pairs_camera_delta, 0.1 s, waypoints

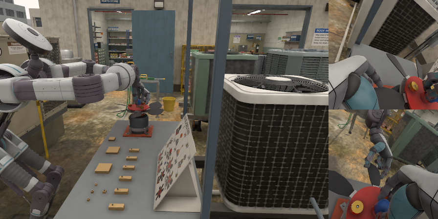R -183 -57 1477, -2 95 32, 38 -29 88, 23, tips 21 37 153, 34 80 154, 8 80 154. L -183 -64 1644, -22 71 -67, -92 -37 -9, 46, tips 22 -12 153, 22 -101 155, 8 -56 79. Base. Camera 637, 2 -95 -31

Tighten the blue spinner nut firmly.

R: position x=+0 y=-1 z=+0 rotation rx=-0.7 ry=+11.5 rz=+3.8 grip=-15 thumb thumb_x=+3 thumb_y=+25 thumb_z=-9 index index_x=-2 index_y=-11 index_z=-4 middle middle_x=+0 middle_y=-13 middle_z=-5 | L: position x=-1 y=+3 z=+1 rotation rx=-0.1 ry=+0.2 rz=+0.0 grip=-15 thumb thumb_x=-3 thumb_y=-10 thumb_z=-1 index index_x=+1 index_y=+9 index_z=+0 middle middle_x=+0 middle_y=+1 middle_z=+1 | base forward=+0 left=-1 turn_left=+0.1
